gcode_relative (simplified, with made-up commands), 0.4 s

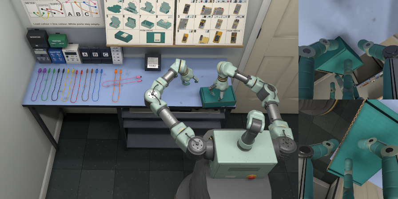R 512 7 905, -14 -1 -99, 99 4 -14, 40, tips 0 -28 146, 24 13 147, -24 14 147. L 625 174 926, 23 -43 -87, 97 8 22, 40, tips 0 28 147, 24 -14 147, -24 -14 146. Base. Camera -571 433 2421, 57 1 -82, 1 -100 -1

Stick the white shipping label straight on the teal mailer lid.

T1 G91 G1 X0.2 Y-0.8 Z1.1 A0.0 B0.0 C0.0 S40.6
T2 G91 G1 X-0.2 Y0.0 Z0.2 A0.0 B0.0 C0.0 S40.9
